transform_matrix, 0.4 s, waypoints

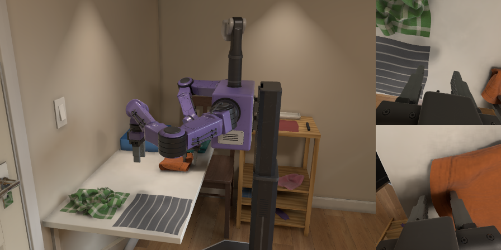R 264 -40 816, 5 0 -100, 100 0 5, 42. L 426 244 943, 0 0 -100, 0 -100 0, 51. Base. Camera -61 1535 1526, 20 -93 -31, -98 -21 0
right matrix: 0.001 0.999 0.054 0.264 1.000 -0.001 0.004 -0.040 0.004 0.054 -0.999 0.816; gripper: 0.042
left matrix: 1.000 0.000 0.001 0.426 0.000 -1.000 0.000 0.244 0.001 0.000 -1.000 0.943; gripper: 0.051
base: 0.000 0.000 0.000

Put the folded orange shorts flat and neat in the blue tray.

right matrix: 0.002 1.000 0.023 0.293 1.000 -0.002 0.003 -0.067 0.003 0.023 -1.000 0.869; gripper: 0.065
left matrix: 1.000 0.000 0.001 0.426 0.000 -1.000 0.000 0.243 0.001 0.000 -1.000 0.943
